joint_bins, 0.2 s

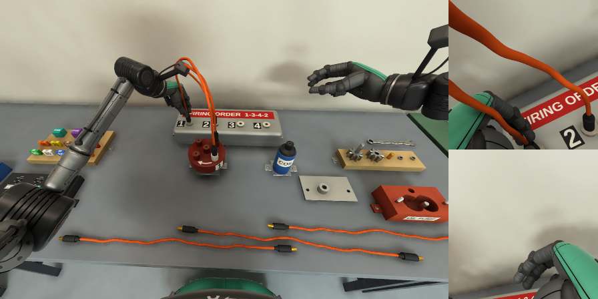R joints 138 77 -146 112 -9 9 173, 533 -206 265, 19 90 -40, 98 -18 6, 23, tips 15 28 124, 24 66 125, 6 66 125, -10 40 66, -21 39 59. L joints 45 27 -28 93 37 -77 34, 602 145 124, 0 -27 -96, -100 0 0, 5, tips 15 -37 123, 23 -55 125, 6 -58 125, -10 -40 64, -21 -40 58. Torso joints 305. Base. Camera 109 2 498, 66 2 -75, 3 -100 0

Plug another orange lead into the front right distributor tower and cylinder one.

128 128 128 128 128 128 128 62 128 128 128 128 128 128 128 128 128 128 128 128 128 128 128 128 128 128 128 128 128 128 0 129 127 128 128 129 128 127 130 127 128 127 126 128 128 127 128 128 128 128
